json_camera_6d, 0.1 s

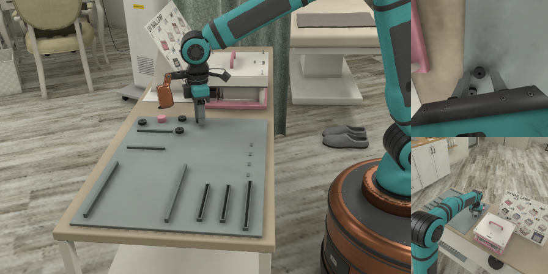R -17 -58 1316, 5 88 48, 21 46 -86, 42. Camera 610, -5 -87 -48
{"arm": {"position": [-0.017, -0.058, 1.316], "rotation": [0.975, -0.146, 0.165, 0.214, 0.460, -0.862], "gripper": 0.042}}

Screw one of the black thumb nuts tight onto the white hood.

{"arm": {"position": [-0.017, -0.058, 1.316], "rotation": [0.975, -0.146, 0.165, 0.215, 0.460, -0.862], "gripper": 0.002}}
